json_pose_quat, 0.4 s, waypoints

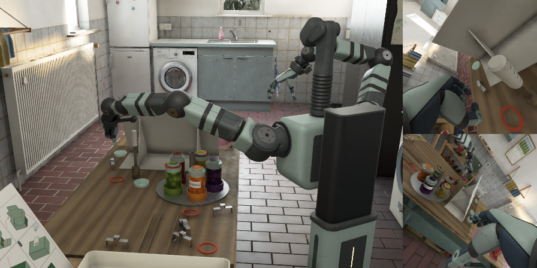R 354 -58 333, 0 -1 -100, 63 78 -1, 81, tips 13 -10 103, 18 89 104, 3 90 105, -11 90 102. L 564 584 159, 0 1 -100, -99 13 0, 12, tips 14 -22 91, 14 -56 92, 5 -37 62, -8 -34 56. Base. Camera -1021 919 720, 87 -39 -31, -41 -91 0
{"right": {"position": [0.354, -0.058, 0.333], "rotation": [0.001, -0.335, -0.942, 0.003], "gripper": 0.081, "thumb": [0.013, -0.010, 0.103], "index": [0.018, 0.089, 0.104], "middle": [0.003, 0.090, 0.105], "ring": [-0.011, 0.090, 0.102]}, "left": {"position": [0.564, 0.584, 0.159], "rotation": [0.003, -0.658, 0.753, 0.003], "gripper": 0.012, "thumb": [0.014, -0.022, 0.091], "index": [0.014, -0.056, 0.092], "middle": [0.005, -0.037, 0.062], "ring": [-0.008, -0.034, 0.056]}, "base": [0.000, 0.000, 0.000]}

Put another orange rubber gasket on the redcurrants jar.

{"right": {"position": [0.353, -0.058, 0.333], "rotation": [0.000, -0.335, -0.942, 0.003]}, "left": {"position": [0.563, 0.584, 0.009], "rotation": [0.001, -0.661, 0.750, -0.003], "thumb": [0.014, -0.023, 0.091], "middle": [0.005, -0.037, 0.063]}}
